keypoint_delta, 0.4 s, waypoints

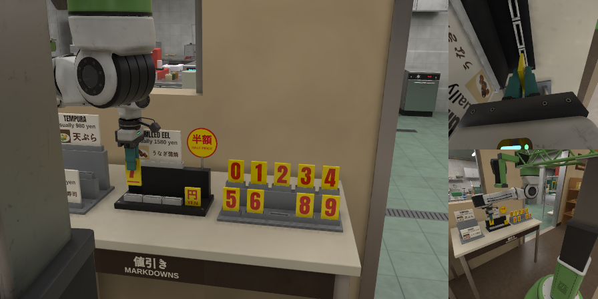R -287 434 1239, 0 100 0, -18 0 -98, 11. Base. Camera 575, 0 29 96, 100 -1 0

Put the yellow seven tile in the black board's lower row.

R496517500499499490503500513 B501499500
